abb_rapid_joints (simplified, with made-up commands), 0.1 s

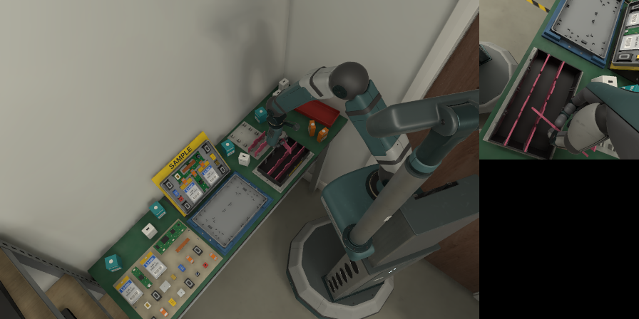R joints -32 37 111 35 -70, 430 199 907, 10 -61 -79, -19 77 -61, 0, tips 15 42 121, 19 53 108, 7 44 75. Torso joints 689. Base. Camera -253 566 2134, 47 -12 -87, -32 -95 -5
MoveAbsJ [-31.9,37.1,110.8,34.7,-70.4], v10, fine, tool0;
g_MoveTo 0.0;
Set_thumb [15.2,42.3,121.5];
Set_index [18.9,53.1,108.2];
Set_middle [6.5,43.8,74.7];
Set_torso [689.0];
Set_base [0.0,0.0,0.0];

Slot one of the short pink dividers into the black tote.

MoveAbsJ [-31.5,34.1,118.3,31.2,-85.9], v300, fine, tool0;
Set_thumb [15.8,50.6,118.1];
Set_index [19.0,50.4,107.6];
Set_middle [6.4,43.2,74.8];
Set_base [0.2,0.0,0.0];
